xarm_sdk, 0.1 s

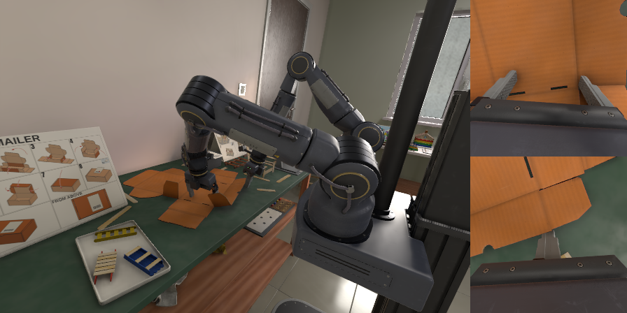R 462 -143 23, 25 1 -97, 4 -100 0, 0. L 536 76 18, 1 -28 -96, -100 -6 1, 108. Base. Camera 31 728 461, 48 -82 -30, -85 -53 9
right.set_servo_cartesian([462.1, -143.4, 23.0, -179.9, -14.2, 2.3])
right.set_gripper_position(0)
left.set_servo_cartesian([536.2, 76.4, 17.8, 179.5, -16.4, -86.4])
left.set_gripper_position(835)
base.move(0.0, 0.0, 0.0)

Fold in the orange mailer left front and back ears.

right.set_servo_cartesian([479.9, -143.1, 24.4, -180.1, -11.5, 2.3])
left.set_servo_cartesian([533.3, 78.1, 7.7, 180.1, -15.9, -88.0])
left.set_gripper_position(837)
base.move(0.1, 0.0, 0.0)
